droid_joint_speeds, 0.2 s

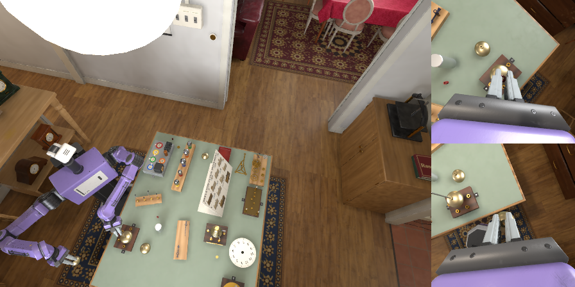R joints 129 82 76 119 67 100 -13, 479 -325 256, 42 15 -89, 34 -94 0, 15. L joints 127 15 69 98 81 69 38, 518 -54 209, 43 -20 -88, -42 -91 0, 12. Torso joints 734. Base. Camera 1100 188 1795, -34 37 -86, 70 71 3

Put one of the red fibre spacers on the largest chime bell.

[0.00, 0.00, 0.00, 0.00, 0.00, 0.00, 0.00, 1.00, -0.03, -0.01, -0.02, -0.01, -0.02, -0.03, 0.02, 1.00, 0.000, 0.000, 0.000, 0.00]
